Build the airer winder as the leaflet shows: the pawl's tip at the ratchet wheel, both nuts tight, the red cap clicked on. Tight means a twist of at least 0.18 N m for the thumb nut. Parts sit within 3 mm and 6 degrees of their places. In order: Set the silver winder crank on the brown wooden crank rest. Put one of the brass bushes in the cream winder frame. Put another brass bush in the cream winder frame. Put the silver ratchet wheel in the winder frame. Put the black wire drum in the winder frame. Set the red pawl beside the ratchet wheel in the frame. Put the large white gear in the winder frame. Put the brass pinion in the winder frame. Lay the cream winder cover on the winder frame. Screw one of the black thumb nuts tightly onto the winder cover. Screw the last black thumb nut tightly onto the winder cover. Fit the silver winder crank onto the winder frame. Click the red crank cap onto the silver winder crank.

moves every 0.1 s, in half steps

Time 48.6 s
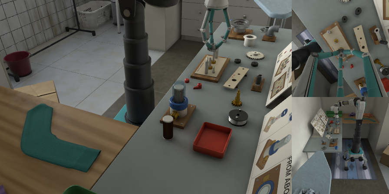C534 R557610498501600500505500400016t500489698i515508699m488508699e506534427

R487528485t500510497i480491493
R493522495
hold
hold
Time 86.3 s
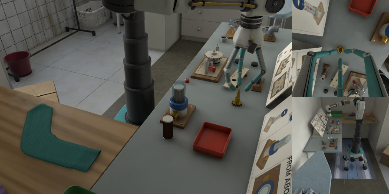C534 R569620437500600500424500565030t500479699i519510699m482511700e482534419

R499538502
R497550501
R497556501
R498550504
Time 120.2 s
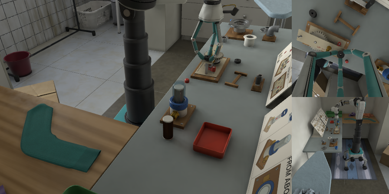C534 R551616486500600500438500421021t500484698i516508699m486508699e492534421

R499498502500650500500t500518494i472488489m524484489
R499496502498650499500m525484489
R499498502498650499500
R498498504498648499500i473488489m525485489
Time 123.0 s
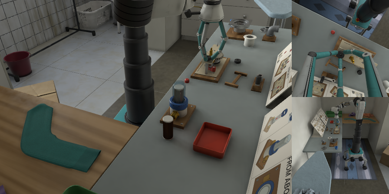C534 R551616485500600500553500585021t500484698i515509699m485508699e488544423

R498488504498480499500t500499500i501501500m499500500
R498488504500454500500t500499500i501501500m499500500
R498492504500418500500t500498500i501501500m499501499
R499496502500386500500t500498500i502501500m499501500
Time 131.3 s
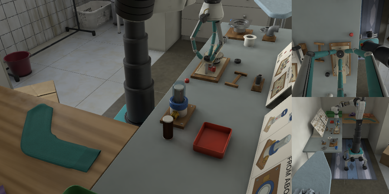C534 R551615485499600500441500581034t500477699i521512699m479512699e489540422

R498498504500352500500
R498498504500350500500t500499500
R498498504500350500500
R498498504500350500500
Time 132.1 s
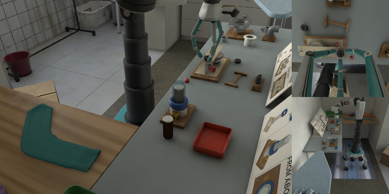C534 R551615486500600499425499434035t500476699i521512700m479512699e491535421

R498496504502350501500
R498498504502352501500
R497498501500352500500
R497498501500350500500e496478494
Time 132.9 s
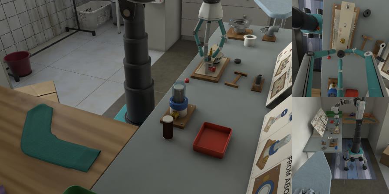C534 R551615485500600500573500431035t500476699i521512700m479512699e492529420

R499502502499388502500
R499504502499422502500
R498502504
R498500504500482500500
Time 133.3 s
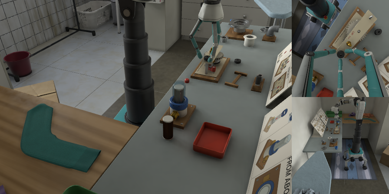C534 R551616485500600499595500468035t500476699i521512700m479512699e493529420

hold
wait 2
Rt500502500i497499500m502499500
Rt500504500i496498500m504498500
R497500501i496497500m504498500
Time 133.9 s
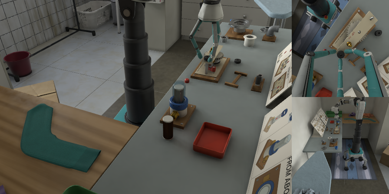C534 R550616485500600500595500469031t500478699i519511700m481511699e493529420

R499500502500504500500t500504500i496498500m504498500
R499500502500520500500t500500501i499499500m501500500
R498498504500546500500t500507498i489494496m511494496
R498498504500582500500t500517493i477487490m522487490e491500496
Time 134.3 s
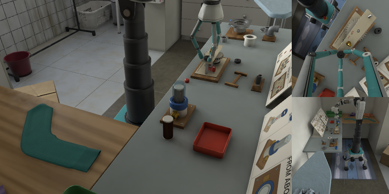C534 R551616485500600500592500460025t500481699i517509699m484510699e493529420

R498498504500614500500t500522491i469483486m530482486
R498498504500636500500t500515494i474487489m524484489
R498496504500646500500t500518493i468484485m528482486
R498496504500648500500t500519493i467484485m529481486
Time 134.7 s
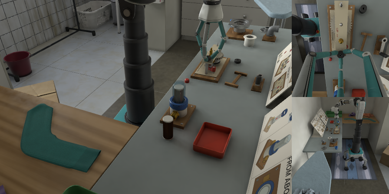C534 R551616485500600500546500411020t500485697i516507699m486510698e492531421

R498496504498648499500t500520492i466484484
R498496504498650499500m530480485
R499496502498650499500e489512500
R499496502500650500500
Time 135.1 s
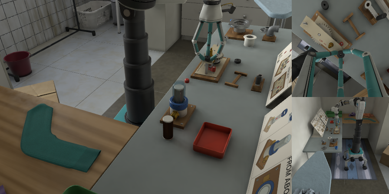C534 R551616486500600500466500406020t500484697i516507699m487509698e491534421

R499496502500650500500t500521492i464485484
R499496502500650500500t500522492m531481485
R499496502500650500500t500523491i464485483m531481484
R499496502500648500500e489510500
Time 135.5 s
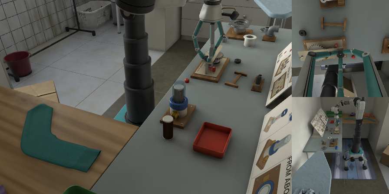C534 R551616485500600500407500463020t500484697i516507699m486509698e490536421

R497496501498648499500
R497496501498650499500
R497496501498650499500
R497496503500650500500
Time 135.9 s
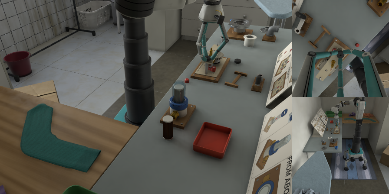C534 R551616485500600500410500543020t500484697i515507698m485508698e489539422

R497496503500650500500
R497496503500650500500e489512500
R497496503500650500500i466483484m533482484
R497496503500648500500
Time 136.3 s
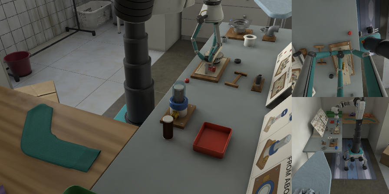C534 R551616485500600500472500596020t500484697i514508698m485508698e488541422

R497496503500644500500
R497496503500624500500
R497496503500596500500t500518494i470485487m530485487
R497496503500560500500t500520493i469484485m532483485
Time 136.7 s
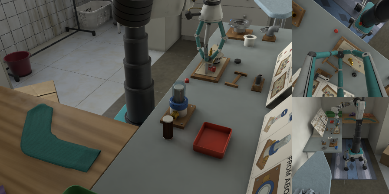C534 R551616485500600500542500591020t500485697i514508698m485509698e487544423

Rt500521493i467483484m534482484
hold
Rt500520493i468483484m532482484
R498496504t500519493i469484485m532483485
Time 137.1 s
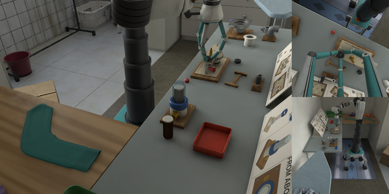C534 R551616485500600500554500584020t500485697i515508698m485509699e487545423

Rm531483486
R498494504t500509497i484492494m516491494
R498492504t500501500i499500500m500500501
R498490504500488500500t500499500i501500500m499500500
R498488504500468500500t500499500i501501500m499501500
R499490502500436500500t500498500i501501500m499501499
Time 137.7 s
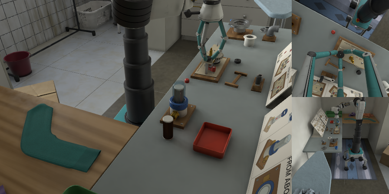C534 R551615485500600500549500587025t500482698i516509699m483510700e487545423

R499494502500400500500t500498500i502501500e501478494
R501496503498374499500t500498500m499501500
R501498503498358499500m499501500
R500498504500354500500i502501500m499501500
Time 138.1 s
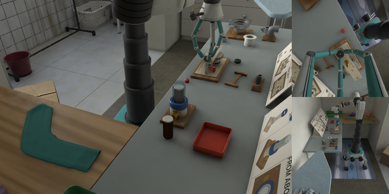C534 R551615485500600500489500599028t500480698i518510699m482511699e488542422

R498498504500352500500t500498501i502502500m498501500
R499498502500350500500t500497501i502502500
R498498504500350500500t500496501i502502500m498501500e501476494
R500498504500350500500
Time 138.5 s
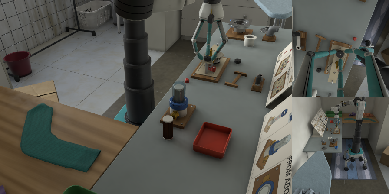C534 R551615485500600500419500559034t500477699i521512699m480512699e489539422

R500498504500350500500
R500498504500350500500
R498498504500350500500
R498496504500352500500
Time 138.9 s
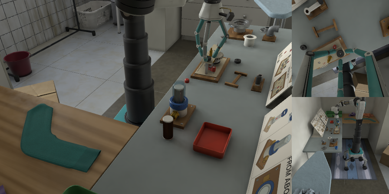C534 R551615485499600500402499479036t500476699i521512699m479513699e491536422

R498496504501352498500e498478495
R497498503501352498500
R497498503500350500500
R497498503500350500500
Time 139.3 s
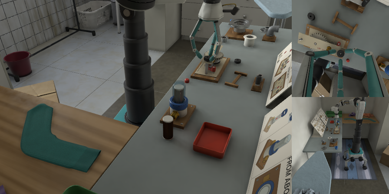C534 R551615486500600500449500414036t500476699i521512699m479513699e491533421

R499496502500350500500
R497498501500350500500
R497498501500350500500e498478495
R497498501500350500500
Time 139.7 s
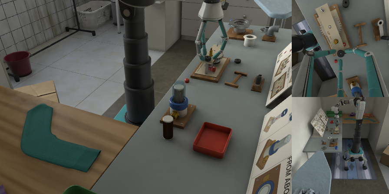C534 R550615485500600500530500405036t500476699i521512699m479513699e492531421

R499498502500352500500
R499498502500352500500
R499498502500352500500
R499498502500350500500
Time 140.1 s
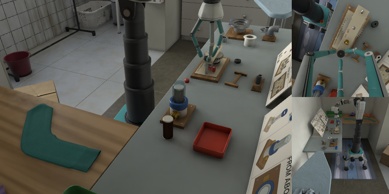C534 R550615485500600500591500457036t500476699i521512699m479513699e492528420

R499498502500350500500
R499500502500364500500
R499502502500388500500e497486497
R499502502500422500500
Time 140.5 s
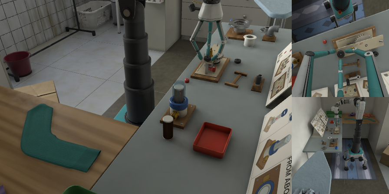C534 R550615485500600500595500533036t500476699i521512699m479513699e492527420

hold
R498500504
hold
hold
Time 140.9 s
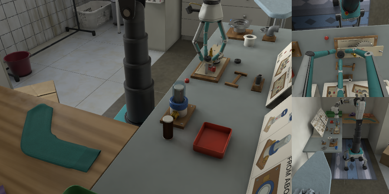C534 R550616485500600500587500550036t500476699i521512699m479513699e493526420

hold
Rt500504500i496498500m503498500
R499500502498500499500
Rm503498500
R499500502498502499500t500503500i497498500m503498500
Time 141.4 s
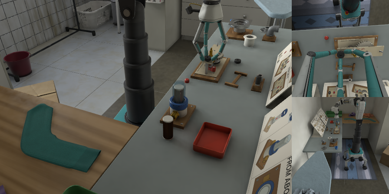C534 R551616485500600500587500550028t500480699i518510699m482511699e493526420

R498500504500520500500i497498500m503498500
R498500504500546500500t500503500i495497499m505497499
R498500504500584500500t500513495i482490493m517490493
R498498504500618500500t500521492i472484488m528483488
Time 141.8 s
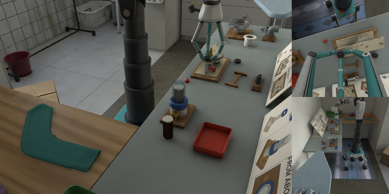C534 R551616485500600500597500523021t500484698i516508699m485510698e493527420

R498498504500640500500t500519493i473486489m525484489
R498498504500650500500t500518493i472486487m526483488
R498498504500654500500e491512500
R498496504500654500500i472486488m525483489
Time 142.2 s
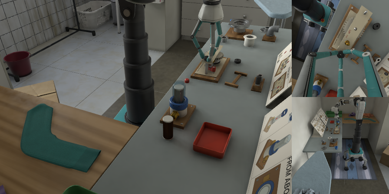C534 R551616485500600500583500444020t500485698i515508699m486510698e492530420

R498496504500654500500t500518493i471486487m526483488
R498498504500654500500
R499496502500656500500t500519493i470486486m527482487
R499496502498656499500e493514501
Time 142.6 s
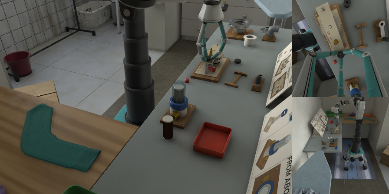C534 R551616486500600500511500401020t500485698i515508699m486510698e492532421

R499496502498654499500t500520493i469485486
R498496504500654500500i469486486
R497496503500654500500
R497496501500654500500e489510500
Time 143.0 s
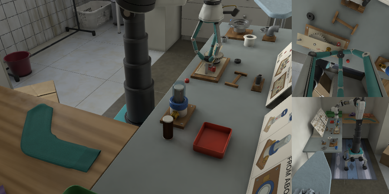C534 R551616485500600500432500427020t500484698i515507698m486509698e491535421

R497496503500654500500
R498496504498654499500t500520493i470487487m526483488
R497496503498656499500
R497496503500656500500
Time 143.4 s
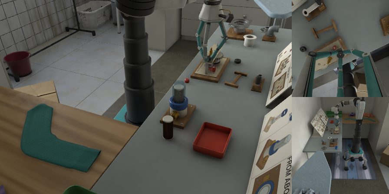C534 R551616485500600500400500504020t500484698i514508698m485508698e490537422

R497496503500654500500
R498496504500654500500t500519493i472487488m526485488e490516502
R498496504500654500500
R498496504498654499500
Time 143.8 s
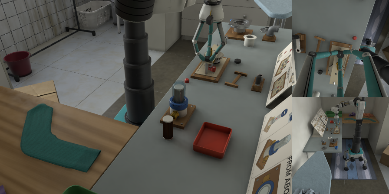C534 R551616485500600500438500578020t500484698i514508698m485509698e489541422

R498496504498654499500
R497496503498650499500e488514502
R498496504500628500500
R498496504500600500500
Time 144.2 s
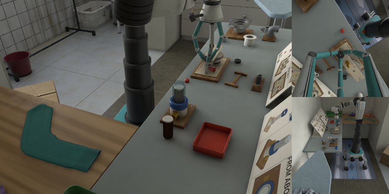C534 R551616485500600500512500599020t500484698i514508698m485509698e488544423

R499496502500562500500
hold
hold
hold
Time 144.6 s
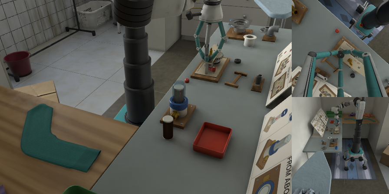C534 R551616485500600500531500595020t500484698i515507699m485510698e488545423

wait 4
R499494502
hold
hold
R498492504t500509497i485493495m513491495
R498490504500498500500t500499500i499500500m500500501
R498488504500480500500i501500500m499500500
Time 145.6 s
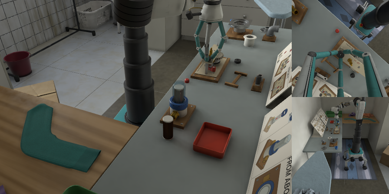C534 R551616485500600500530500595023t500483698i516508699m484510699e488544423

R499488502500456500500t500499500i501501500m499501500
R499492502500418500500t500499500i501501499m499501499
R498496504500386500500t500497500i502501500m498501500
R498498504500366500500i502501500m498501500
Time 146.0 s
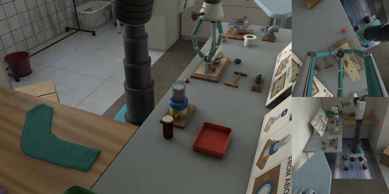C534 R551615485500600500485500599028t500481698i518509699m482511699e488543423

R500498504500356500500t500497500i503502500m497501500e501476492
R500498504500354500500t500497501i503502500
R501498503500352500500t500497501m498501500
R498498504500352500500
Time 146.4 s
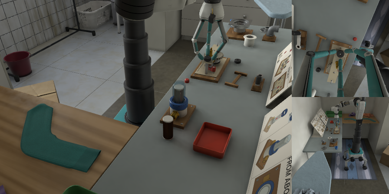C534 R551615485500600500418500557034t500477699i521511699m480512699e489540422

R498498504500356500500t500498501
R498500504500376500500m499500501
R498502504500404500500i500501500
R498504504500442500500
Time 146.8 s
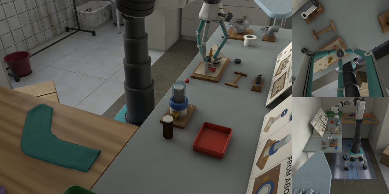C534 R551615485500600500400500494036t500475700i521512699m479513700e490538422

hold
hold
hold
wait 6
R499500502500498500500t500506500i497498501m505497500
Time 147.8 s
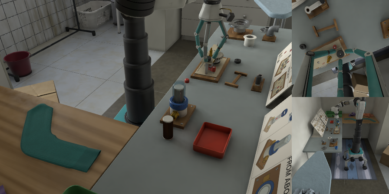C534 R551616485500600500401500487036t500475700i521512699m479512700e490538422

hold
Rt500506500i496498500m505497500
R498500504500502500500t500504500i495497500m504498500
R498500504500514500500t500509497i490494496m510494496
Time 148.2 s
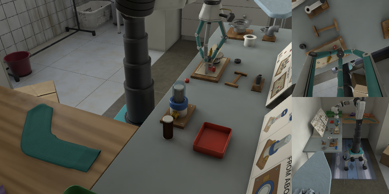C534 R551616485500600500401500487024t500482700i516510700m484509700e490538422

R498500504500528500500t500516494i481489492m519488492
R499500502500552500500e493498497
R499498502498570499500t500514495i483491493m516490493
R499498502498570499500t500515495i481490493m518488493
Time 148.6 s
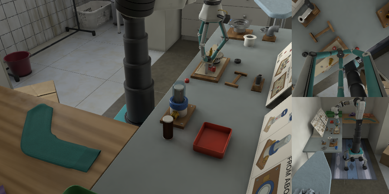C534 R551616485500600500401500515021t500484699i516507699m487510699e490538422

R497498501498562499500t500516495i478491492m518486492
R497498501500552500500t500519493i474490490m520482490
R497498501500550500500t500521492i471490488m522480488
R497498501500548500500i470490488m522479488
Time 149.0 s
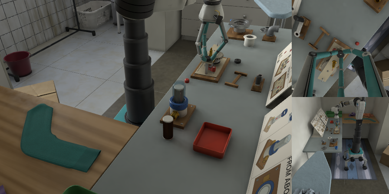C534 R551616485500600500410500544020t500484698i516506699m488511698e490539422

R497496501500546500500
R497496501500540500500t500522492i468490487m523478488
R497496501500536500500
R497498501500532500500i468491487m523476487
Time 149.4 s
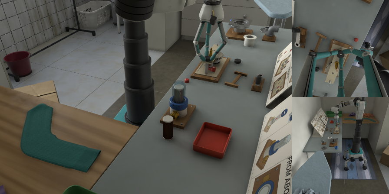C534 R551616485500600500422500563020t500484698i516506699m488511699e489540422

R497498501500528500500
Rt500521492i468492487m521475487
hold
Ri467493487
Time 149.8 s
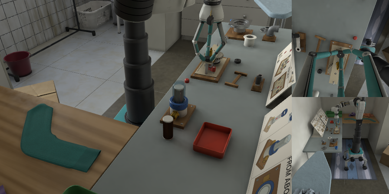C534 R551616485500600500428500570020t500484698i516506698m488511698e489541422

Rt500522492i466493487m522473487
hold
Ri465493486m522472486
R498496504498506499500i466494487
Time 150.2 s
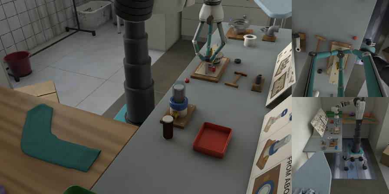C534 R551616485500600500428500570020t500484698i515507698m487510699e489541422

R498496504498514499500m522472487
R498496504500528500500
R497496501500542500500
R497498501500548500500t501521492i467495487m521472486
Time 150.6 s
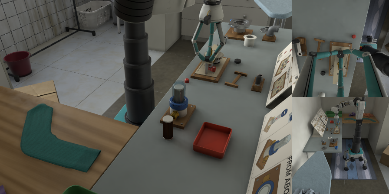C534 R551616485500600500440500580020t500484698i515507698m487510699e489541422

R497498503500542500500
R498498504500532500500i467496488m520472487
hold
Rt501522492i466496487m521471486
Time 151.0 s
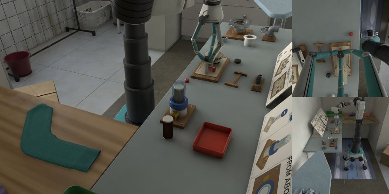C534 R551616485500600500453500588020t500484698i515507698m487510699e488542422

hold
hold
R498496504500506500500t501521492i465497487m520470486
R498496504500510500500
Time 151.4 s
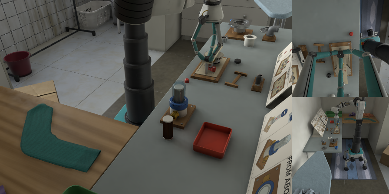C534 R551616485500600500454500589020t500484698i515508698m486508699e488542423

R498496504500516500500
R499498502500522500500t501522492m522472486
R499498502498522499500t501523492i465495486m523472485
R499498502498520499500
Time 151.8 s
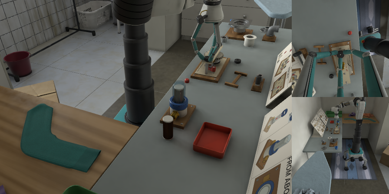C534 R551616485500600500463500593020t500484698i515508698m486508699e488543423

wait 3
Rt501522492
hold
hold
R499496502t500511496i483496494m512487494
R499494502t500501500i500500501m500500501
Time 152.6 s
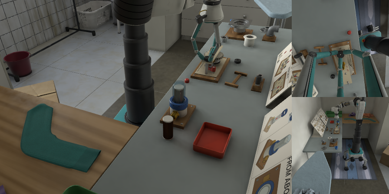C534 R551616485501600500466500594020t500484698i515508698m486509699e488543423

Rt500499500i501501500m499500500
R497490503t500498500m498499500
R497482503t500498500i500502499m498499499
R498468504t500498500i501502500m498500500e501478494
